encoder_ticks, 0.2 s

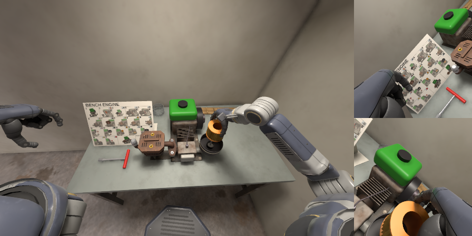R joints 54 64 -71 112 54 -82 30, 485 -159 281, -2 7 -100, 95 30 0, 83, tips 15 -1 125, 21 96 126, 4 97 125, -12 91 121, -28 93 107. L joints 101 73 -37 109 95 -108 -7, 297 434 423, 0 -1 -100, -98 18 0, 44, tips 15 -6 120, 15 -88 122, 7 -44 74, -10 -40 66, -21 -39 59. Torso joints 610. Base. Head 5 47. Camera 112 7 731, 68 5 -73, 8 -100 0
2660,2772,1238,3319,2666,1120,2394,83,15,-1,125,21,96,126,4,97,125,-12,91,121,-28,93,107,3201,2876,1622,3294,3131,819,1969,44,15,-6,120,15,-88,122,7,-44,74,-10,-40,66,-21,-39,59,610,0,0,2048,2100,2583

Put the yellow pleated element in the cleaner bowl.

2683,2733,1212,3315,2644,1155,2367,69,15,6,125,21,92,126,4,94,125,-12,91,121,-28,94,107,3201,2876,1622,3294,3131,819,1970,45,15,-6,120,15,-87,121,7,-43,74,-10,-40,66,-21,-39,59,610,0,0,2048,2100,2583
